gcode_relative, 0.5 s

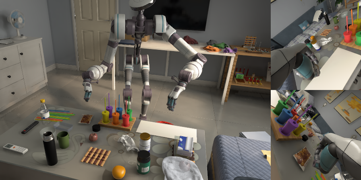R 537 -473 130, 36 -22 -91, 92 25 30, 0, tips 24 48 133, 28 65 135, 9 55 86. L 799 209 220, 0 0 -100, -77 64 0, 21, tips 21 -37 153, 30 -79 155, 6 -79 155. Camera 2145 -167 967, -91 7 -41, 6 100 3

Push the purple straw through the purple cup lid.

T1 G91 G1 X7.6 Y-49.7 Z-34.7 A9.5 B8.9 C-14.1 S0.0
T2 G91 G1 X0.0 Y0.0 Z0.0 A0.0 B0.0 C0.0 S21.7
